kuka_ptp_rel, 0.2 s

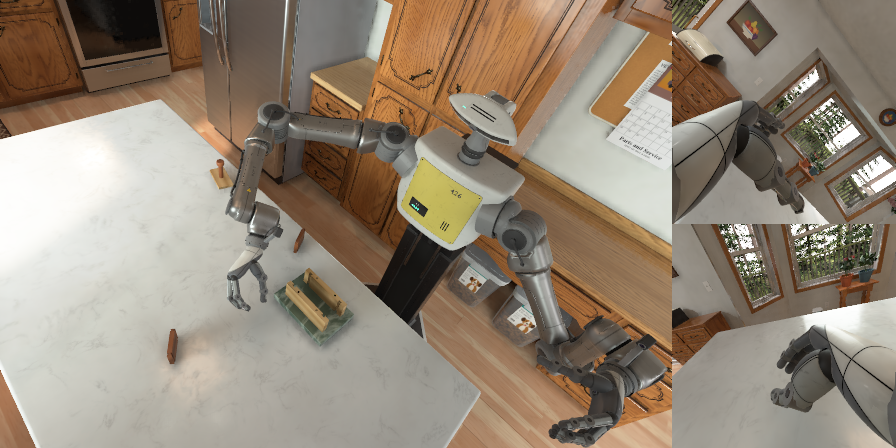R joints 68 67 -77 95 -113 18 -93, 699 -150 1072, 14 74 -65, 98 -19 0, 32, tips 15 26 134, 25 75 135, 7 75 135, -11 76 132. L joints 4 47 47 135 77 -63 87, 502 456 1361, 56 -83 -4, -83 -56 -6, 104, tips 9 10 133, 25 -112 135, 7 -113 135, -11 -113 131. Torso joints 810. Base. Camera 1009 246 1959, -57 -38 -73, -69 70 18

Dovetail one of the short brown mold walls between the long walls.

R: PTP_REL {A1 1.97, A2 -3.34, A3 -1.03, A4 -8.00, A5 3.36, A6 1.57, A7 -2.12}
R: GRIP(32.3)
